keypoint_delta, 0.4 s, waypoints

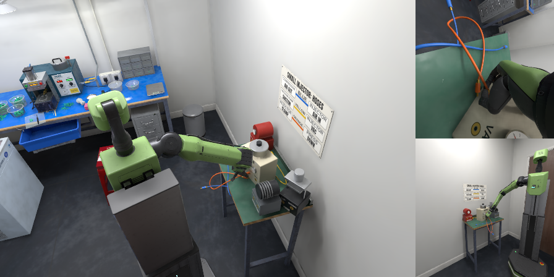R 145 1292 1132, 59 80 6, -45 27 85, 0, tips 19 36 104, 20 51 104, 7 45 63, -10 43 56. Base. Camera 2131, -5 65 76, 100 7 0

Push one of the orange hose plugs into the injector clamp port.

R511498501501498497501499497t502522488i504481488m500500500r500500500 B500500500
